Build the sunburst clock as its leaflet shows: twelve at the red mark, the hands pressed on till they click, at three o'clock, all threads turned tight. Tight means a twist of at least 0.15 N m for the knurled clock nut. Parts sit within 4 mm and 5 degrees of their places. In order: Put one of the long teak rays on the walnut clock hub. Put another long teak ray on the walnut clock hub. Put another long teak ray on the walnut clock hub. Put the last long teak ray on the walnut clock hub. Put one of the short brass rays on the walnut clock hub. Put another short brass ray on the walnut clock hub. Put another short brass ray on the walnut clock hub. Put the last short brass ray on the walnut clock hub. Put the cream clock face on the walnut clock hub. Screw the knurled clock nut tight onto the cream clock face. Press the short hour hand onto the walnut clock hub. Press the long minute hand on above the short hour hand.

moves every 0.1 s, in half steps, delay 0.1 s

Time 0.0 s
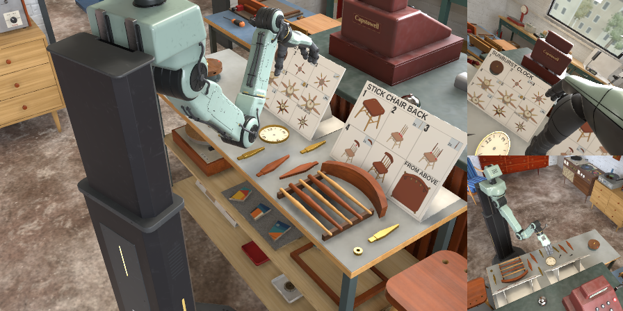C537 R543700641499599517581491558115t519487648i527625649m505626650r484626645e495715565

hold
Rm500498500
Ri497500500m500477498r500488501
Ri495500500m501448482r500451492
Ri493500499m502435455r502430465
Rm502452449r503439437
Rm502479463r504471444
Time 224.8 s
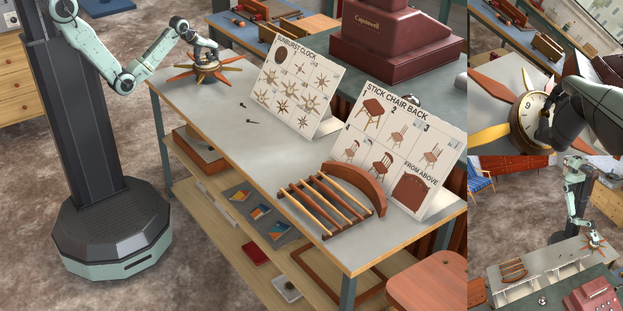C537 R459763776502600501586498550009t523536629i525573631m508554584r486551574e373745711

Rt502498499i499505499
Rt499498500i501503500
Rt493499500i506501500
Rt488501500i511498500
Rt486503500i512495500
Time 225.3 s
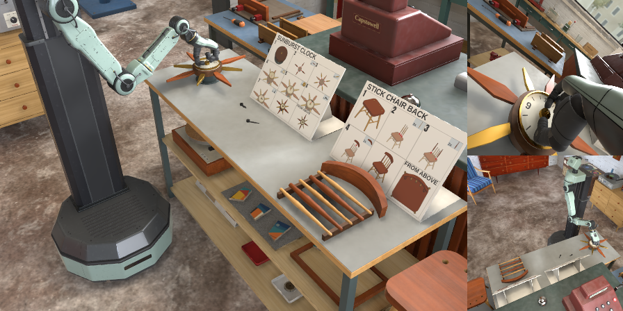C537 R459763776502600501586498550013t520533629i527577631m508554584r486551574e373745711

Rt491504500i507494500
Rt499507499i501492499
Rt505511498i495490497
Rt508512497i494489496
Rt508509497i495492496
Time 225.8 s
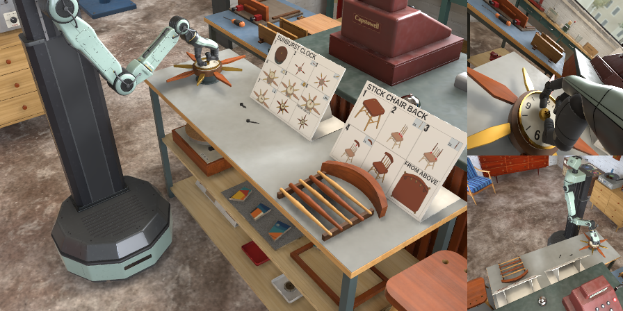C537 R459763776502600501586498550003t511539629i535569630m508554584r486551574e373745711

Rt509508497
Rt510508496i495492495
Rt510508496i494492495
Rt510509496i494492495
Rt509509495i494492494
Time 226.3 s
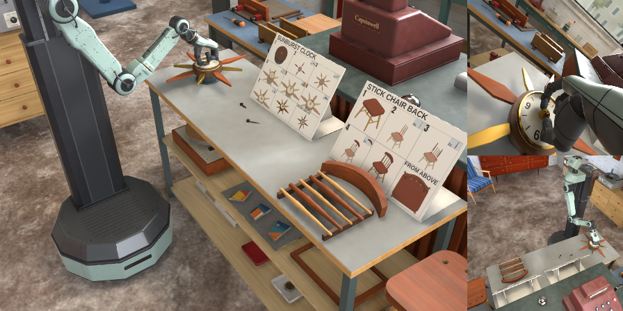C537 R459763776502600501586498550006t516537630i531571632m508554584r486551574e373745711

Rt509510495i496491495
Rt508511495i497491495
hold
Rt502499499i498501499
Rt502498499i499504499
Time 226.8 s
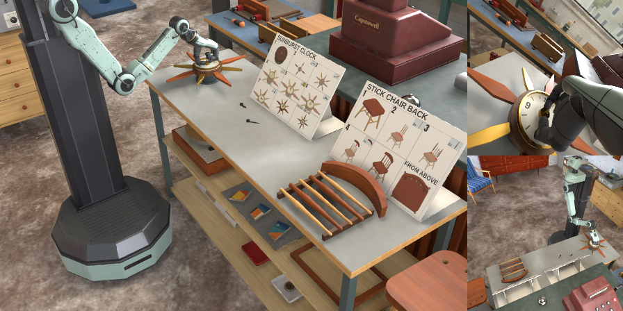C537 R459763776502600501586498550009t523536629i524573631m508554584r486551574e373745711

Rt501498500i500504500
Rt496499500i504503500
Rt490500500i509500500
Rt486502500i512497500
Rt489504500i510495500
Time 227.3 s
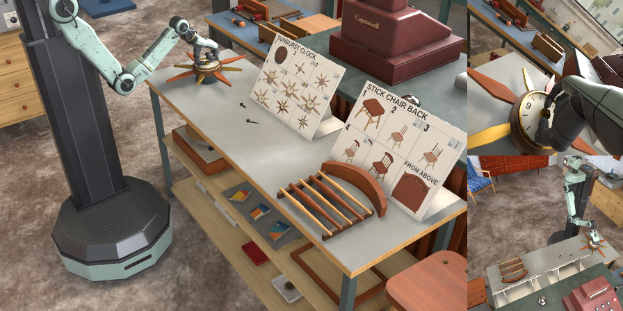C537 R459763776502600501586498550013t518534629i530577631m508554584r486551574e373745711

Rt496506499i504493499
Rt503509498i497490497
Rt507512497i494488496
R500500500t508509498
Rt508508497i495492496
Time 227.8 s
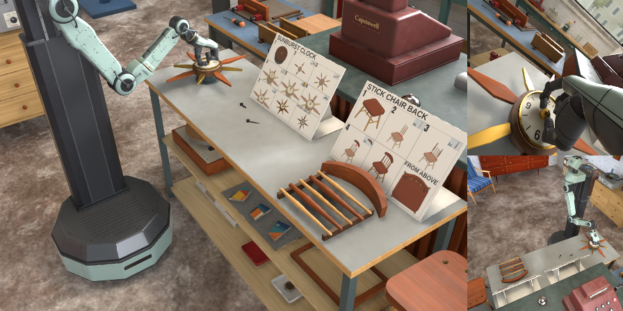C537 R459763776502600501586498550003t511539629i535569630m508554584r486551574e373745711

Rt509508496i494493495
Rt510508496
Rt510509496i494492495
Rt510509496i495492495
Rt509510495i495491495
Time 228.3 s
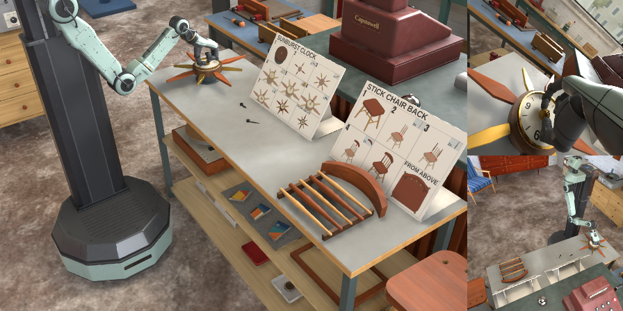C537 R459763776502600501586498550006t516537630i531571631m508554584r486551574e373745711

Rt508510495i496491495
Rt507511495
Rt503499499i499500499
Rt502498499i500503499
Rt501498500i499505500
